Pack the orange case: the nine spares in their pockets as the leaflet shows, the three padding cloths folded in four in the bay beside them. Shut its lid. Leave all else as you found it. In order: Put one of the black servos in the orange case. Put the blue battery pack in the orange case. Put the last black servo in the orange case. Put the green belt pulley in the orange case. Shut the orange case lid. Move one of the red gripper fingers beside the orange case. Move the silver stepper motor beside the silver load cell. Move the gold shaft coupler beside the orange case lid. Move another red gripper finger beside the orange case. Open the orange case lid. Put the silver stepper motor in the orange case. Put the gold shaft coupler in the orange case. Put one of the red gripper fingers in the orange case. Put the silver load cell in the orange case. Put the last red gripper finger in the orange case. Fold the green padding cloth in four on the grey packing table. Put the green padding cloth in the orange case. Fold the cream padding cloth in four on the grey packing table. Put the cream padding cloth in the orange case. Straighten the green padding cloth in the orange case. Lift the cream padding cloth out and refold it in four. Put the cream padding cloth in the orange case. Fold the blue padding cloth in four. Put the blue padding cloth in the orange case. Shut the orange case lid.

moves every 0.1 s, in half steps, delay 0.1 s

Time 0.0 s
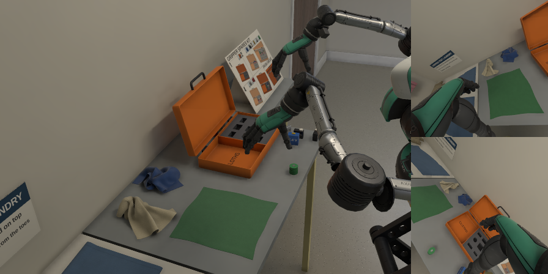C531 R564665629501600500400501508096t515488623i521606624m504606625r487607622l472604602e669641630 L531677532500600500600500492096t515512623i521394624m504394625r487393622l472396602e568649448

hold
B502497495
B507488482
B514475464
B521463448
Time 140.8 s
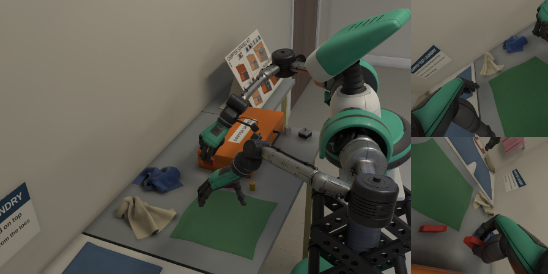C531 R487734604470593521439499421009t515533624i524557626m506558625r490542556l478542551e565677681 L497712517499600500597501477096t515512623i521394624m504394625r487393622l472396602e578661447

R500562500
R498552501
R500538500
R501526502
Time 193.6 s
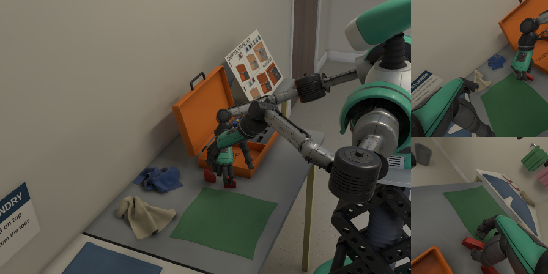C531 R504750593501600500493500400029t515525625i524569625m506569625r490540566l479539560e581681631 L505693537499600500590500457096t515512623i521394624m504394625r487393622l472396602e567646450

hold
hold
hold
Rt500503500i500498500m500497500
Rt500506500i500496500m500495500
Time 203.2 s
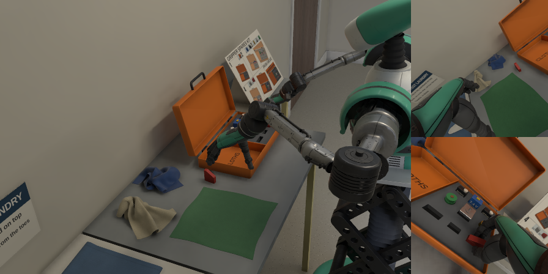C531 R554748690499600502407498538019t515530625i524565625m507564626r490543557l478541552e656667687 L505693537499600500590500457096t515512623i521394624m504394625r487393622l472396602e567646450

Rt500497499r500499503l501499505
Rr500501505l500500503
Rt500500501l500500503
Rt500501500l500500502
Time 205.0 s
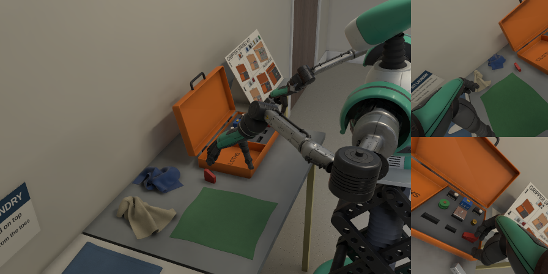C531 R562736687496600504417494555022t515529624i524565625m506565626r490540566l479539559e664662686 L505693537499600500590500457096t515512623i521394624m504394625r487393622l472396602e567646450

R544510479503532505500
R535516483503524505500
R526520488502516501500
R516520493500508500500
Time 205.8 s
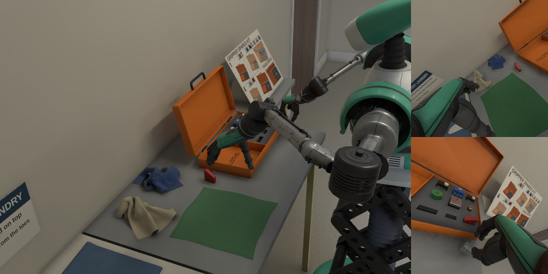C531 R572741682493599508433489573022t515529624i524565625m506565626r490540566l479539559e667662685 L505693537499600500590500457096t515512623i521394624m504394625r487393622l472396602e567646450

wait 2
R500500500
R500506500
R500510500
R500512500
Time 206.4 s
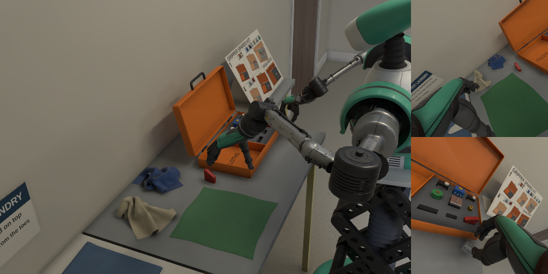C531 R572742682493599508433489573022t515529624i524565625m506565626r490540566l479539559e667662685 L505692537499600500590500457096t515512623i521394624m504394625r487393622l472396602e567646450

R500512500
R500512500500500497500
R500512500
R499510502
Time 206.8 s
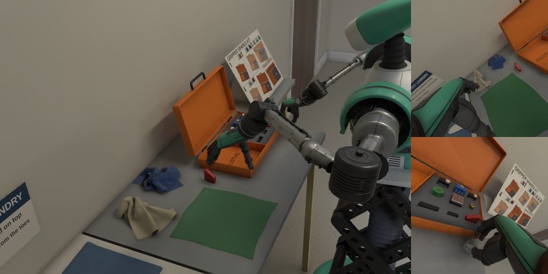C531 R573745682494599508433490573022t515529624i524565625m506565626r490540566l479539559e666663685 L505692537499600500590500457096t515512623i521394624m504394625r487393622l472396602e567646450

R499512502
R498512499498502499500
R498512499
R500512500
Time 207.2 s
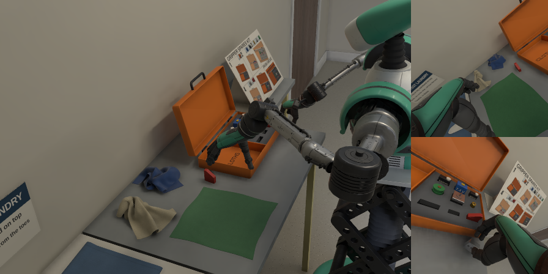C531 R572747682495600508433491574022t515529624i524565625m506565626r490540566l479539559e665664686 L505692537499600500590500457096t515512623i521394624m504394625r487393622l472396602e567646450

R502512501
R500512500498500499500
R500512500
R500498500500500500500m500501500
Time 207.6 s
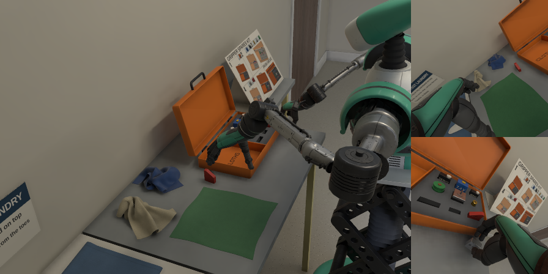C531 R572749682495600507434491574020t515529624i524565625m506563625r490540566l479539559e664665686 L505692536499600500590501457096t515512623i521394624m504394625r487393622l472396602e567646450

Rm500502500
hold
hold
hold
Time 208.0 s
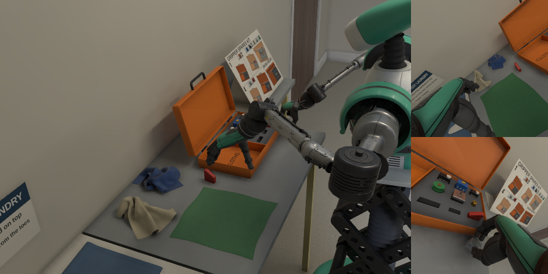C531 R572749682495600508434491574021t515529625i524565625m506564625r490540566l479539559e664665686 L505693537499600500590500457096t515512623i521394624m504394625r487393622l472396602e567646450

hold
Rt500502500i500498500m500498500
R500500497503498503500t500505499m500499500
R501502496506498505500t501510498i499496499m500497499r500500498l500500498
R504504495508498506500t501514496i499494498m500494498r500500497l500500497
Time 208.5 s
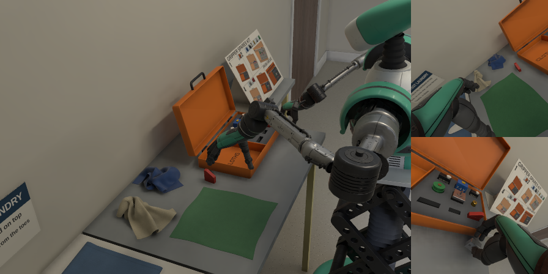C531 R572749682494600508433490574018t515530624i524564625m506563625r490540566l479539559e664665686 L505693537499600500590500457096t515512623i521394624m504394625r487393622l472396602e567646450

R503506497506500508500t500498500i500500501m500500501r500500501l500500501
R501508498t499494501i501501501m500501501r500500502l500500502
R501510498502500501500t499492502m500502501l500500502
R500506500t500496501
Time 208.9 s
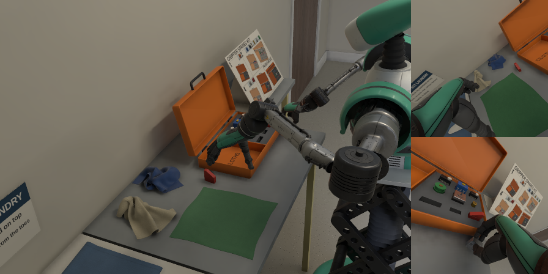C531 R573750682490599512433484573013t515534623i524562626m506562625r490540566l479539559e665666685 L505692537499600500590501457096t515512623i521394624m504394625r487393622l472396602e567646450

R500504500t500499501
Rt500501500
Rt500501500
R500500500
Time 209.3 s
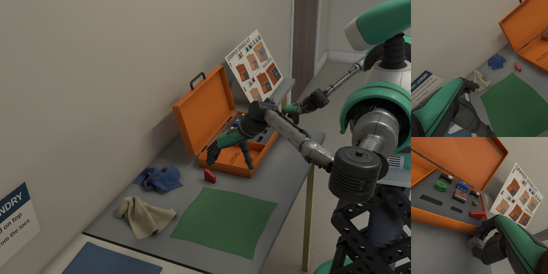C531 R573751682490599513433484573017t515531625i524562626m506563625r490540566l479539560e664667685 L505692537499600500590500457096t515512623i521394624m504394625r487393622l472396602e567646450

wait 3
Rt500503500i500496500m500497500
Rt500506500i500494500m500495500
Rm500495500
Rt500505500i500494500m500495500
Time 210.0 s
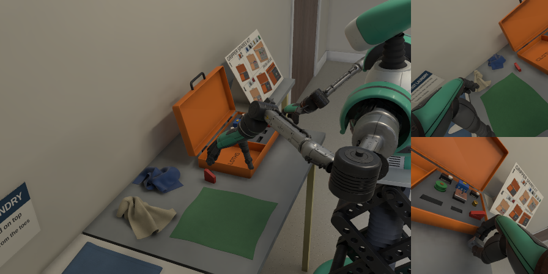C531 R573751682490599513433484573012t515533625i524560626m506561625r490540566l479539560e664667685 L505693537499600500590500457096t515512623i521394624m504394625r487393622l472396602e567646450

Rt500502499i499498499m500499499
Rt501508497i499496498m500497498r500500499l500500499
Rt502514495i498494497m500495497r500500497l501500497
Rt502516494i498493497m499494497
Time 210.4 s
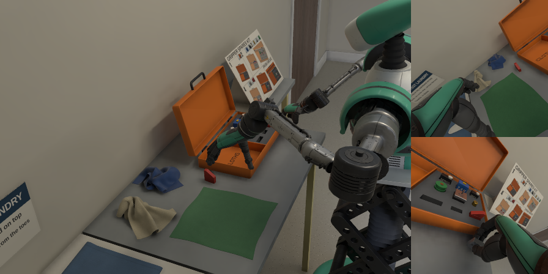C531 R573751682490599513433484573009t515534625i524557626m506559625r490540566l479539559e664667685 L505693537499600500590500457096t515512623i521394624m504394625r487393622l472396602e567646450

Rt502515495r500500497
Ri499492497r500500497l501500497
Rr500500497
Rr500500497
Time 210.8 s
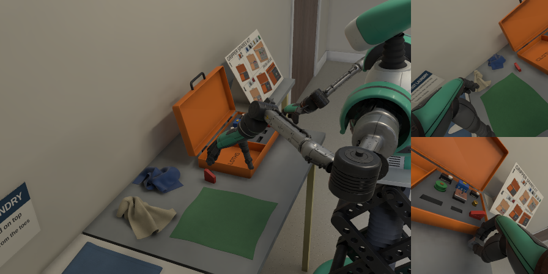C531 R573751682490599513433484573007t515536624i524558625m506558625r490540563l479539556e664667685 L505693537499600500590500457096t515512623i521394624m504394625r487393622l472396602e567646450

Rr500500497l500500498
hold
hold
R500492500r499501498l500501499
R500482500
